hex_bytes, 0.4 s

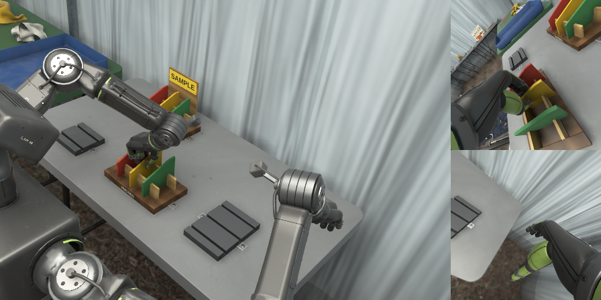R 238 702 676, 0 100 0, 66 0 75, 96, tips 15 -12 123, 21 106 124, 4 106 125, -13 107 122, -28 104 102. L -135 865 1066, -5 100 5, 73 7 -68, 0, tips 15 -39 124, 25 -53 125, 4 -54 124, -10 -42 56, -22 -42 51. Base. Camera 945, 6 60 80, 99 -11 0

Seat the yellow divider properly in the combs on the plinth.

8028078038008008000008008008008008008008008008008008008008008008008057FA7D8800800800EAF7D799B8A283F70885C7E872F850800800800800800800800800800
